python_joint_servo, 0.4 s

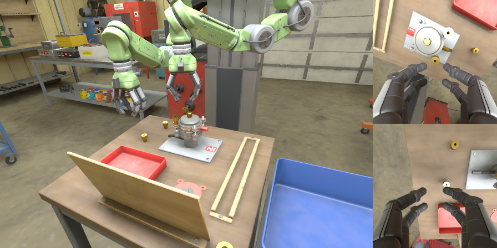R joints 3 -15 50 83 105 165 12, 452 -216 946, 0 0 -100, 0 100 0, 32, tips 18 -24 146, 18 24 147, -18 24 146, -18 -24 146. L joints -40 -32 88 57 119 149 -88, 358 -39 990, 0 0 -100, 39 -92 0, 32, tips 18 24 146, 18 -24 146, -18 -24 146, -18 24 146. Torso joints 777. Base. Camera 975 296 1251, -78 -42 -47, -45 89 -5
right.servo_j([0.048, -0.255, 0.875, 1.447, 1.827, 2.881, 0.204])
right.gripper.move(0.032)
right.move_thumb(0.018, -0.024, 0.146)
right.move_index(0.018, 0.024, 0.147)
right.move_middle(-0.018, 0.024, 0.146)
right.move_ring(-0.018, -0.024, 0.146)
left.servo_j([-0.707, -0.566, 1.539, 0.997, 2.077, 2.597, -1.529])
left.gripper.move(0.032)
left.move_thumb(0.018, 0.024, 0.146)
left.move_index(0.018, -0.024, 0.146)
left.move_middle(-0.018, -0.024, 0.146)
left.move_ring(-0.018, 0.024, 0.146)
torso.move(0.777)
base.move(0.000, 0.000, 0.000)

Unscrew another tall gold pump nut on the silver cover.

right.move_index(0.018, 0.025, 0.146)
left.servo_j([-0.704, -0.551, 1.468, 1.032, 2.116, 2.550, -1.494])
